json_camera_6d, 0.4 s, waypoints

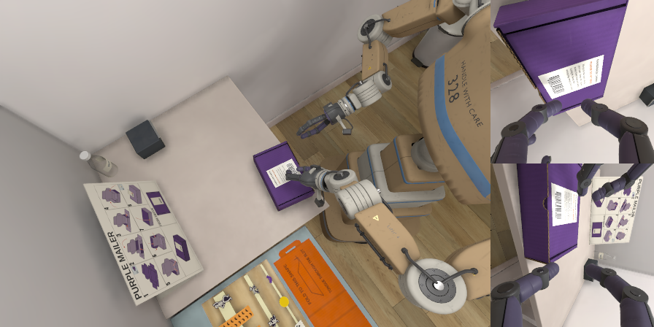R 198 -102 915, -79 51 33, -45 -13 -88, 32, tips 0 -24 146, 0 24 146. L 164 25 879, -38 -14 92, -91 22 -34, 23, tips 0 19 146, 0 -21 148. Base. Camera 971, -7 -33 -94
{"right": {"position": [0.198, -0.102, 0.915], "rotation": [0.408, 0.850, -0.332, -0.451, -0.129, -0.883], "gripper": 0.032, "thumb": [0.000, -0.024, 0.146], "index": [0.000, 0.024, 0.146]}, "left": {"position": [0.164, 0.025, 0.879], "rotation": [0.155, 0.965, 0.211, -0.914, 0.221, -0.341], "gripper": 0.023, "thumb": [0.000, 0.019, 0.146], "index": [0.000, -0.021, 0.148]}, "base": [0.000, 0.000, 0.000]}

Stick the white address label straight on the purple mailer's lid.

{"right": {"position": [0.198, -0.102, 0.915], "rotation": [0.412, 0.849, -0.330, -0.448, -0.127, -0.885], "gripper": 0.040, "thumb": [0.000, -0.029, 0.146], "index": [0.000, 0.028, 0.146]}, "left": {"position": [0.186, 0.062, 0.816], "rotation": [0.162, 0.964, 0.211, -0.912, 0.228, -0.340], "gripper": 0.035, "thumb": [0.000, 0.026, 0.146], "index": [0.000, -0.026, 0.146]}, "base": [0.000, 0.000, 0.000]}
